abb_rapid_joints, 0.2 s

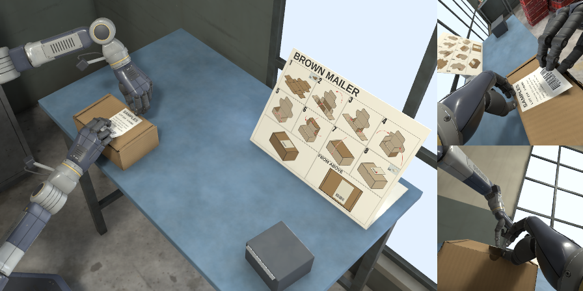R joints 29 -11 -52 108 -138 -7 143, 507 -10 910, 85 39 -35, 42 -11 90, 25, tips 17 24 125, 24 65 125, 6 64 125, -10 40 66, -21 39 60. L joints 6 81 -58 38 88 -82 -57, 626 7 896, 0 3 -100, -11 99 3, 10, tips 16 -34 124, 23 -58 124, 6 -60 126, -10 -41 66, -21 -39 59. Torso joints 474. Base. Camera 131 -902 1864, 45 50 -75, 74 -67 0
T_ROB_R: MoveAbsJ [29.5,-11.1,-51.8,107.9,-137.8,-7.0,143.0], vmax, fine, tool0;
T_ROB_R: g_MoveTo 25.0;
T_ROB_R: Set_thumb [17.1,24.4,124.9];
T_ROB_R: Set_index [23.8,64.5,125.4];
T_ROB_R: Set_middle [6.4,64.3,125.3];
T_ROB_R: Set_ring [-9.8,40.1,65.9];
T_ROB_R: Set_little [-21.5,38.8,59.5];
T_ROB_L: MoveAbsJ [5.9,81.4,-58.2,37.6,88.2,-81.8,-56.7], vmax, fine, tool0;
T_ROB_L: g_MoveTo 9.5;
T_ROB_L: Set_thumb [15.8,-34.3,124.2];
T_ROB_L: Set_index [22.8,-58.0,124.3];
T_ROB_L: Set_middle [6.3,-59.7,125.6];
T_ROB_L: Set_ring [-9.7,-40.6,66.0];
T_ROB_L: Set_little [-21.4,-39.3,59.5];
Set_torso [473.6];
Set_base [0.0,0.0,0.0];

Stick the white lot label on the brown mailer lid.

T_ROB_R: MoveAbsJ [13.9,-11.6,-33.3,111.9,-141.7,-4.0,149.8], vmax, fine, tool0;
T_ROB_R: g_MoveTo 37.6;
T_ROB_R: Set_thumb [12.9,12.3,125.2];
T_ROB_R: Set_index [23.8,64.6,125.7];
T_ROB_R: Set_middle [6.3,63.8,124.9];
T_ROB_R: Set_ring [-9.9,40.2,65.6];
T_ROB_R: Set_little [-21.2,38.8,59.5];
T_ROB_L: MoveAbsJ [5.7,81.2,-58.3,37.0,88.0,-81.7,-57.1], vmax, fine, tool0;
T_ROB_L: g_MoveTo 10.7;
T_ROB_L: Set_thumb [15.2,-34.0,123.9];
T_ROB_L: Set_index [22.8,-59.6,124.9];
T_ROB_L: Set_middle [6.3,-60.0,125.5];
T_ROB_L: Set_ring [-10.5,-40.6,66.1];
T_ROB_L: Set_little [-21.6,-39.5,59.6];
Set_base [-0.1,-0.1,0.0];
